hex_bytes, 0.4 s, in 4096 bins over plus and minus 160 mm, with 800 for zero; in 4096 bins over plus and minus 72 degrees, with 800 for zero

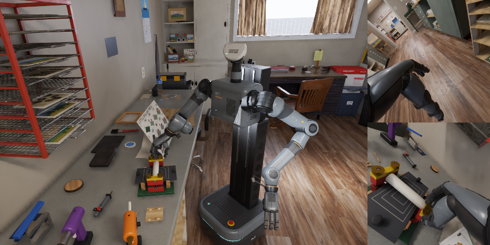R -158 701 1116, -1 100 -1, -99 -1 -16, 32, tips 17 23 123, 26 71 125, 6 71 124, -13 40 66. L 388 934 869, 0 100 0, 18 0 98, 96, tips 17 13 122, 29 -106 123, 6 -107 125, -18 -107 121. Base. Camera 1568, -2 41 91, 100 4 0

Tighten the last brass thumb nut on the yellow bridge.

7FE7FD7FA8118044E3AB3800800800800800800800800800800800800800800800800800800000800800800800800800800800800800800800800800800
